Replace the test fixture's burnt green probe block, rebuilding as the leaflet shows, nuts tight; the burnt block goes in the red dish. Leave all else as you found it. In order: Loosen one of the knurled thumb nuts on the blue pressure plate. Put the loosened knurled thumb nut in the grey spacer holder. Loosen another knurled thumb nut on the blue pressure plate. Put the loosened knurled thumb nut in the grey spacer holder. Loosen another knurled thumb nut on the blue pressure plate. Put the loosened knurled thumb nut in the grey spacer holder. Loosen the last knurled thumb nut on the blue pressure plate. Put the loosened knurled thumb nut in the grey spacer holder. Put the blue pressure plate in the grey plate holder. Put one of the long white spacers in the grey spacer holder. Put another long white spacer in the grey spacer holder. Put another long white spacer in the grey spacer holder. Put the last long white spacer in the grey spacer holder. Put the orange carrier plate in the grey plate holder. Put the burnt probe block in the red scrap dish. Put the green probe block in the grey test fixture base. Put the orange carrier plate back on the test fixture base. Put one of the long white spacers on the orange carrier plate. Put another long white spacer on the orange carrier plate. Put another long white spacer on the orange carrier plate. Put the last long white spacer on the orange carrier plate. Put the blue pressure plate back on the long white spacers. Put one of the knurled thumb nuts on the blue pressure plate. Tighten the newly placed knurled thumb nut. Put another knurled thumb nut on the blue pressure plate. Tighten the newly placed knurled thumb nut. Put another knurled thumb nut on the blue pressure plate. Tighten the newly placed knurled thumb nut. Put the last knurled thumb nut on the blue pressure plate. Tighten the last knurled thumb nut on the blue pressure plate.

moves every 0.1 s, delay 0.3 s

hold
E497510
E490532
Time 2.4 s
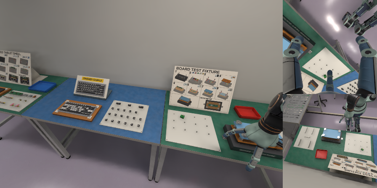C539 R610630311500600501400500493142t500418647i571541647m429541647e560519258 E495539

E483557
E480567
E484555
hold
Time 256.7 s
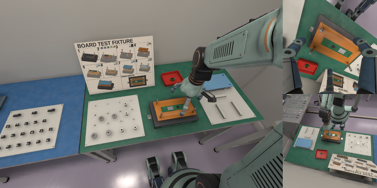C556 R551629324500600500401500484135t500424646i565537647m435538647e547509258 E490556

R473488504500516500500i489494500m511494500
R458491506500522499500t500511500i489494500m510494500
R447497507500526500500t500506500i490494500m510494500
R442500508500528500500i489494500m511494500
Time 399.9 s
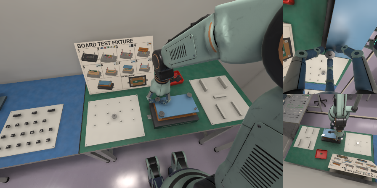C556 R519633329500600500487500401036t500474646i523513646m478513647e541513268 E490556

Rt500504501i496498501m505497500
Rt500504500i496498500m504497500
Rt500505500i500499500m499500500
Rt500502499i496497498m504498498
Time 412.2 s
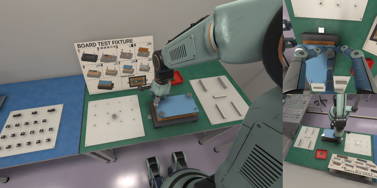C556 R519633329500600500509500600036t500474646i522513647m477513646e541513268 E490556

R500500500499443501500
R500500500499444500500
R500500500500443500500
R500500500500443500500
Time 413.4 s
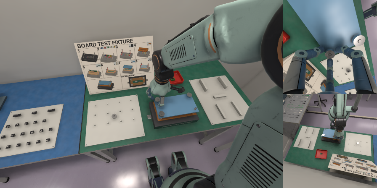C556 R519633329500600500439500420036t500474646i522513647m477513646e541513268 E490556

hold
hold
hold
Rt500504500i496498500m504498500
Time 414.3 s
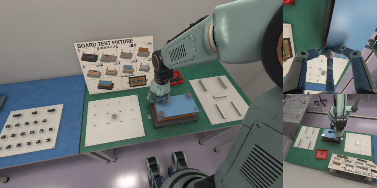C556 R519633329500600500486500401028t500478646i519511647m481511646e541513268 E490556

Rt500506497i490495495m510495495
Rt500514493i481489488m519489488
Rt500520489i474485482m526485482
Ri475486484m525486484
R500499500500513500500t500518490i476487484
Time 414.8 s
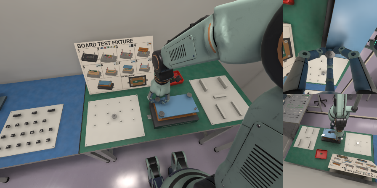C556 R519633329500600500486500401021t500481646i516509646m483510646e541513268 E490556

R500499500500537500500
R500499500500553500500i475489485m524485484
R500499500500559500500t500515492i477491486m521486486
R500499500500560499500t500517491i475490484m523484484
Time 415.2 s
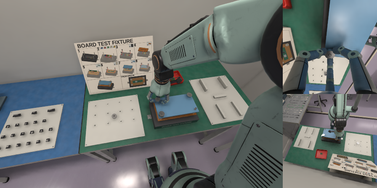C556 R519633329500600500462500408020t500482645i516507645m484510646e541513268 E490556

R500499500500559499500
R500499501501559500500
R500499501501560500500
R500499501500559499500
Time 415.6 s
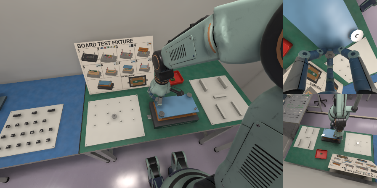C556 R519634329500600499408500461020t500482645i516508645m484510646e541513268 E490556

R500499501500559499500
R500499501500559500500
R500499501500559500500i474490484
R501499501500559500500
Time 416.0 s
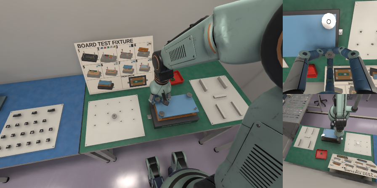C556 R519634329500600500412501548020t500482645i516508645m484510646e541513268 E490556

R501499501500559499500
R501499501500560499500
R501499501501559500500
R501499501501560500500i474491485
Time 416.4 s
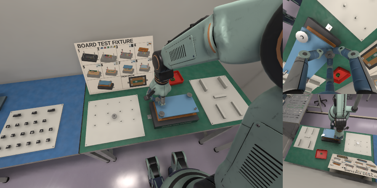C556 R519634329500600500483500598020t500482645i516508645m484510646e541513268 E490556

R501499500500559499500
R501499500500559499500
R501499500500558500500
R501499500500560500500
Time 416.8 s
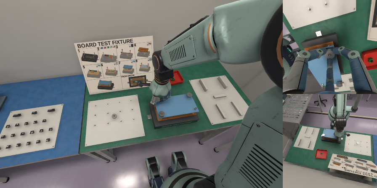C556 R519634329500600500575500567020t500482645i516508645m484509646e541513268 E490556

R501499500500560499500
R501499500500560499500
R501499499500559499500
R500499499500546500500
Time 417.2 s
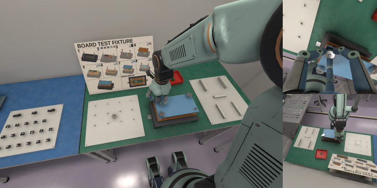C556 R519634329500600500599500484020t500482645i515508645m484509646e541513268 E490556

R500499500500523500500
hold
hold
hold
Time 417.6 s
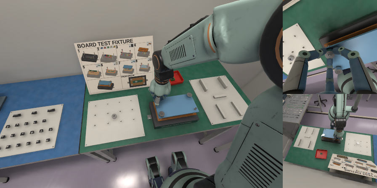C556 R519634329500600500569500428020t500482645i515508645m483509646e541513268 E490556

hold
hold
R500498499
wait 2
Rt500514493i481492489m519488488
R500498500500497500500t500505498i493498497m507496497
R500498500500488500500t500499500i501501500m499500500
R500499499500477500500t500497500i503501500m498502500
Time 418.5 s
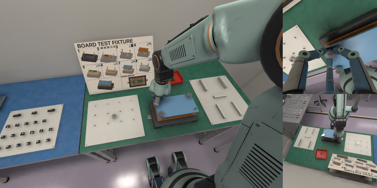C556 R519634329500600500569500428020t500482645i515508646m483509646e541513268 E490556

R500499499500462500500t500496500i504501500m497502500
R500499500500449501500i503501500
R500500500500444501500t500499500
R500500500500443500500t500499500i503502500m498501500
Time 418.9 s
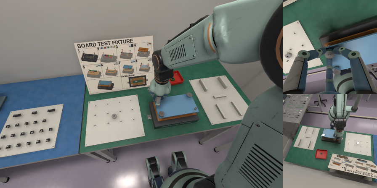C556 R519633329500600500586500448026t500479646i517510646m481510646e541513268 E490556

R500500500500443500500t500498500m499502500
R500500500500443501500t500498501m499502500
R500500500500444501500t500498501i501501501
R500500500500443500500
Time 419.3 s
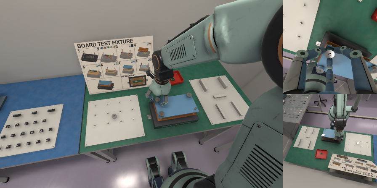C556 R519633329500600500596500529031t500477646i521511646m479511646e541513268 E490556

R500500500500443500500
R500500500499442500500
R500500500499443500500
R500500500500443500500
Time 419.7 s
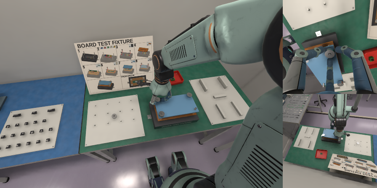C556 R519633329500600500541500591035t500475647i522513647m478513646e541512268 E490556

R500500500500443501500
R500500500500443501500
R500500501500442500500
R500500500500444500500
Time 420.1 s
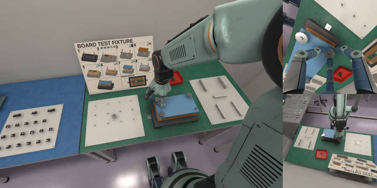C556 R519633329500600500457500590035t500475647i522513647m478513646e541513268 E490556

R500500500499444500500
R500500500500443500500
R500500500500443500500
R500500500500443500500
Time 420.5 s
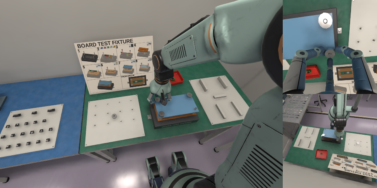C556 R519633329500600500407500536035t500475647i522513647m478513646e541513268 E490556

R500500500500443501500
R500500500500442501500
R500500500500443500500
R500500500500448500500
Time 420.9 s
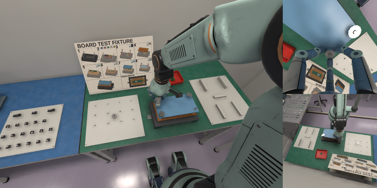C556 R519633329500600500417500444035t500475647i522513647m478513646e541513268 E490556

R500500500500468500500
R500500500500488500500
hold
hold
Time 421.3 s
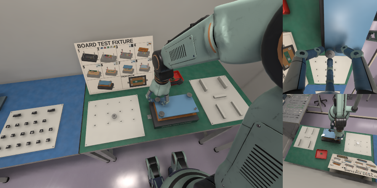C556 R519633329500600500482500402035t500475647i522513647m478513646e541513268 E490556

hold
hold
R500501500
hold
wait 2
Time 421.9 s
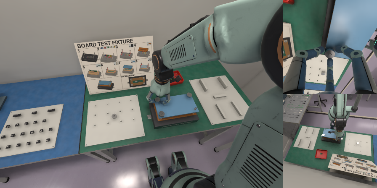C556 R519633329500600500487500401035t500475647i522513647m478513646e541513268 E490556

Rt500505500i495497500m504497500
hold
Rt500505500i495497500
Rt500505500i496498500m504498500
Rt500502499i496498498m503499499
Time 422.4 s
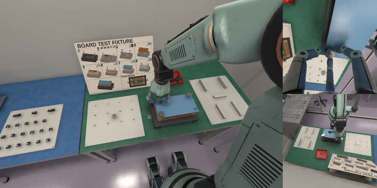C556 R519633329500600500486500401028t500478647i519511647m480511647e541513268 E490556

Rt500507496i489493494m510494495
Rt500513493i482490489m516490490
Rt500514493i481489489m517490490
R500500500500513500500
R500499500500537500500
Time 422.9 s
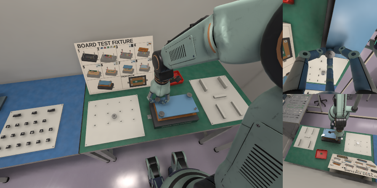C556 R519634329500600500486500401023t500481646i517510647m483510646e541513268 E490556

R500499500500554500500
R500499501500559499500i480490489m517489490
R500499501500560499500t500516493i478489487m520488488
R500499501500559500500t500517491i475487485m522486486
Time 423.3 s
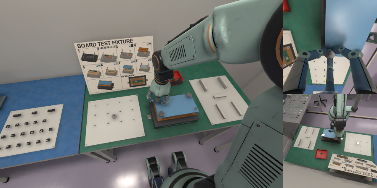C556 R519634329500600500462500408021t500482645i517509646m484510645e541513268 E490556

R500499500501559500500t500518490i474487483m523485485
R500499500500559499500
R500499501500560499500
R500499501500560500500
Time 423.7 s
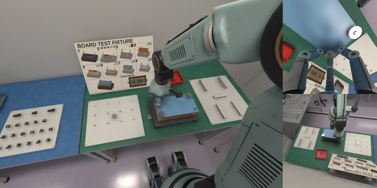C556 R519634329500600500402500482021t500482645i517509646m484510645e541513268 E490556

R500499501501560500500
R501499501500560499500
R501499501500559499500
R501499501500559500500
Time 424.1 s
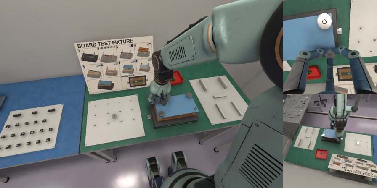C556 R519634329500600500425500566020t500482645i517508646m484510645e541513268 E490556

R501499500501559500500
R501499500501559499500
R501499500500560499500i473489484m522485485
R501499500500559500500
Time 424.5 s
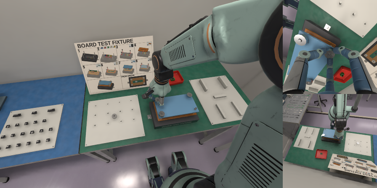C556 R519634329500600500505500600020t500482645i517508646m485509645e541513268 E490556

R501499500500560500500
R501499500500560500500
R500499500500560499500
R500499500500559499500
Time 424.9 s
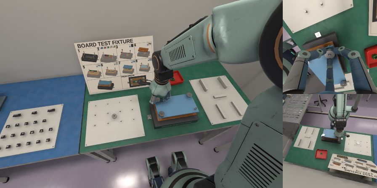C556 R519634329500600500581500559020t500482645i516509646m484509645e541513268 E490556

R500499500500559499500
R500499500501560499500t500513494i482491490m516489490
R500499500501546500500i483492491m514487491
R500499500500522500500t500515493i480491489m515483489
